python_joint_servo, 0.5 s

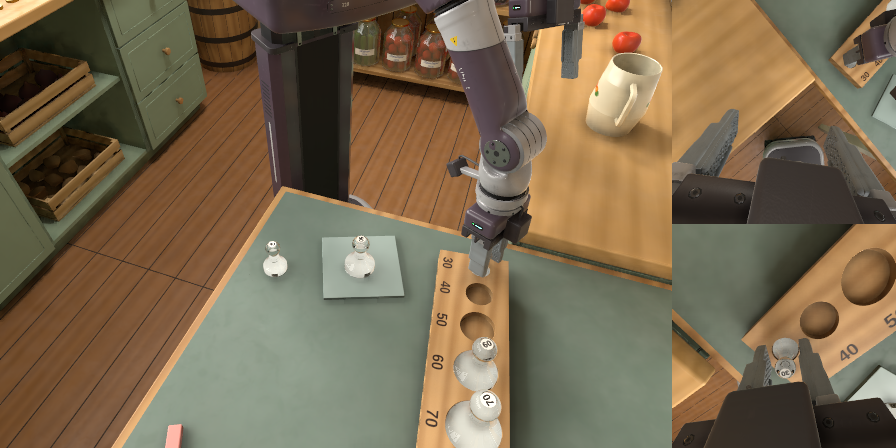R joints -9 64 33 44 1 34 -1, 568 -109 49, 8 2 -100, 15 -99 -1, 32. L joints -15 16 25 120 1 -6 -1, 439 89 247, 41 -11 -91, -26 -97 0, 94. Torso joints 804. Camera 844 -586 657, -57 39 -73, 56 83 0
right.servo_j([-0.153, 1.123, 0.577, 0.760, 0.011, 0.598, -0.010])
right.gripper.move(0.032)
left.servo_j([-0.261, 0.283, 0.444, 2.087, 0.013, -0.107, -0.013])
left.gripper.move(0.094)
torso.move(0.804)

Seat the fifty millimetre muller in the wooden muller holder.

right.servo_j([-0.084, 0.764, 0.758, 1.041, -0.003, 0.467, 0.011])
right.gripper.move(0.036)
left.servo_j([-0.261, 0.282, 0.444, 2.087, 0.012, -0.107, -0.012])
